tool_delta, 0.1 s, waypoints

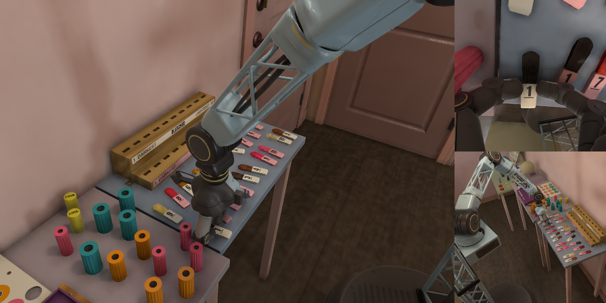R 2 655 565, 3 100 6, 41 -7 91, 16, tips 0 -21 158, 30 124 157, 0 17 160, -30 124 157. Camera 1464, 3 60 80, 100 -5 0

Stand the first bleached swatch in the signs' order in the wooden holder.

R500500494497502499485t500505498i500488509m500493497r500488510
